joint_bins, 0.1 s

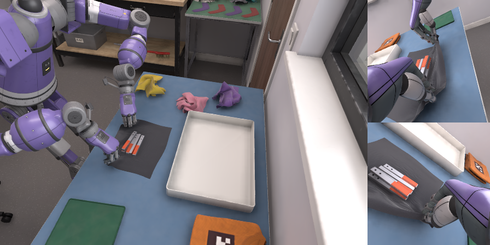R joints 33 54 -26 127 33 -80 45, 406 -237 47, -17 0 -99, 99 0 -17, 0, tips 14 46 122, 22 55 126, 3 54 126, -13 47 122. L joints 100 31 -109 113 43 -40 43, 393 -45 35, -6 -3 -100, -50 87 1, 0, tips 15 -37 127, 21 -52 126, 4 -50 127, -13 -47 122. Torso joints 432. Base. Camera 790 -712 762, -15 71 -69, 97 24 3

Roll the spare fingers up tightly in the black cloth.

132 127 127 125 132 125 126 0 128 128 128 128 128 128 128 128 128 128 128 128 133 126 126 123 144 133 120 0 128 128 128 128 128 128 128 128 128 128 128 128 128 128 128 128
